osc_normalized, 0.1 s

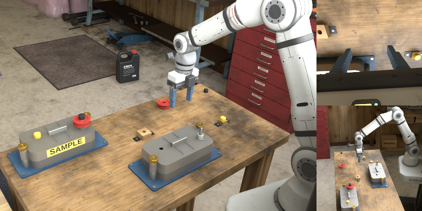R 554 150 117, -1 0 -100, 30 -96 0, 74. Base. Camera -397 703 746, 77 -37 -51, -40 -91 6

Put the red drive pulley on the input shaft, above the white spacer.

[0.154, -0.010, -0.035, 0.000, 0.000, 0.000, -0.35, 0.000, 0.000, 0.000]
